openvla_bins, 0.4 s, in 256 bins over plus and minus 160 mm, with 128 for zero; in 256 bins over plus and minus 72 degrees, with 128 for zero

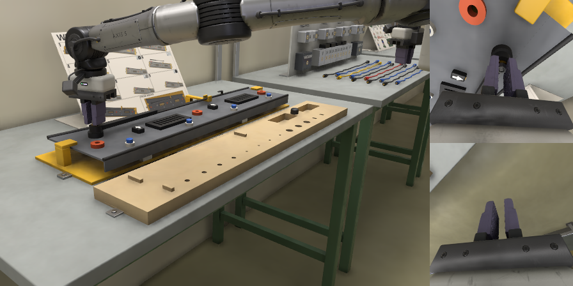R 632 -280 1351, -2 94 34, 89 -14 42, 13. L -283 -59 947, -2 94 34, -94 -13 31, 12. Base. Camera 344, 2 -94 -34

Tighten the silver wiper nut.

128 128 128 128 128 128 35 128 128 128 127 205 156 0 128 128 128
